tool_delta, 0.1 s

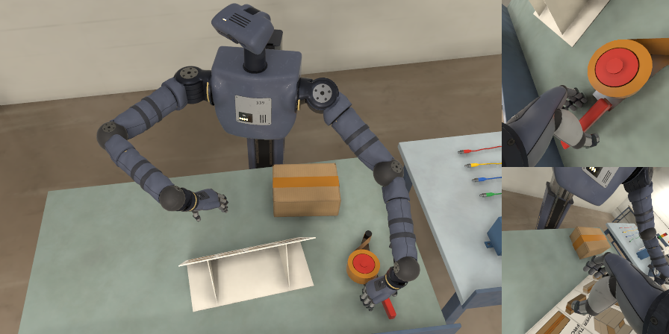R -193 1254 805, 2 100 1, 79 -2 62, 65, tips 15 7 125, 21 87 125, 4 87 125, -12 87 122, -28 88 109. L 370 1464 593, 34 94 -2, 94 -34 3, 69, tips 15 -7 125, 22 -92 125, 4 -89 126, -13 -87 122, -28 -89 109. Base. Camera 2273, -3 79 62, 100 4 0

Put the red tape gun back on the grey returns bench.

R498500501500500500499t500500500i500500500r500500500l500500500 L501503504497500500496t500500500i500507501m500502500r500499500l500500500 B500500500
